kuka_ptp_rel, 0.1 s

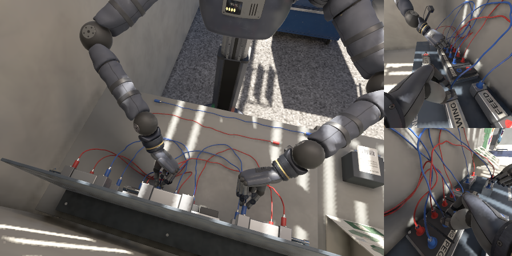R joints 63 40 -93 86 49 -25 -51, 629 -145 116, 75 -15 -64, -6 96 -29, 0, tips 19 34 126, 17 51 126, 6 44 63, -10 43 56, -22 41 51. L joints 54 43 -71 89 81 -26 -81, 638 122 194, 76 -8 -65, 11 99 0, 0, tips 18 -34 125, 16 -52 126, 7 -45 63, -10 -43 56, -22 -42 51. Torso joints 864. Base. Camera 780 11 848, -46 -13 -88, -24 97 -1

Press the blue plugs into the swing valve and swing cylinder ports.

R: PTP_REL {A1 -0.06, A2 1.25, A3 0.55, A4 2.28, A5 -1.45, A6 -0.96, A7 1.10}
L: PTP_REL {A1 0.25, A2 1.40, A3 -0.30, A4 2.02, A5 -0.06, A6 -0.24, A7 0.76}
